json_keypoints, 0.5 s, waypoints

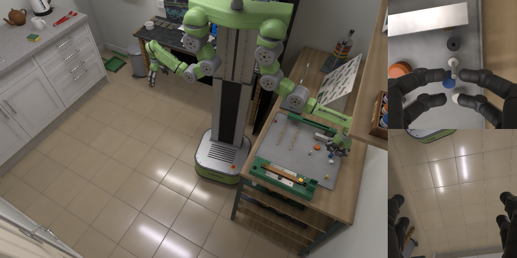R 21 -513 144, 0 0 -100, 95 -31 0, 126, tips 18 -74 147, 18 74 147, -18 74 147, -18 -74 147. L 211 700 51, 1 0 -100, 35 94 0, 13, tips 19 15 131, 18 -15 130, -18 -15 130, -18 15 130. Base. Camera 1246 241 1341, -57 -24 -79, -34 94 -4
{"right": {"points": [21.0, -513.0, 263.7, -48.3, -490.5, 143.5, 90.7, -535.4, 143.8], "thumb": [18.4, -73.9, 146.7], "index": [18.4, 73.7, 146.7], "middle": [-18.4, 73.7, 146.7], "ring": [-18.4, -73.7, 146.7]}, "left": {"points": [210.1, 700.3, 170.7, 216.7, 715.9, 50.7, 204.8, 684.6, 50.7], "thumb": [18.6, 14.7, 130.9], "index": [18.4, -14.8, 130.3], "middle": [-18.4, -14.6, 130.5], "ring": [-18.4, 14.8, 130.3]}, "base": [0.0, 0.0, 0.000]}

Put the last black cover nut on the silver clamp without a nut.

{"right": {"points": [21.0, -514.2, 263.3, -48.1, -491.4, 143.1, 91.0, -536.0, 143.4], "ring": [-18.4, -73.6, 146.7]}, "left": {"points": [210.8, 701.5, 165.8, 216.5, 715.3, 45.8, 205.7, 686.9, 45.9], "thumb": [18.5, 11.7, 130.9], "index": [18.4, -12.8, 130.3], "middle": [-18.4, -11.6, 130.5], "ring": [-18.4, 12.8, 130.3]}, "base": [-0.1, 0.3, 0.000]}
